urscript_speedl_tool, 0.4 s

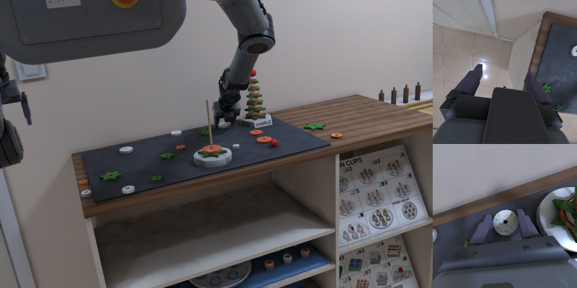R -16 484 1601, -15 71 69, 98 0 21, 53. L -631 303 1187, -11 96 27, 93 0 37, 94. Base. Camera 513, -3 34 94, 100 10 0

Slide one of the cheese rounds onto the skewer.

speedl(in_tool([0.043, -0.019, -0.174, 0.22, 0.00, -0.22]), a=5) # right
rq_move(120) # right
speedl(in_tool([0.000, 0.000, 0.000, 0.00, 0.00, 0.00]), a=5) # left
rq_move(0) # left
set_base([0.000, 0.000, 0.000])
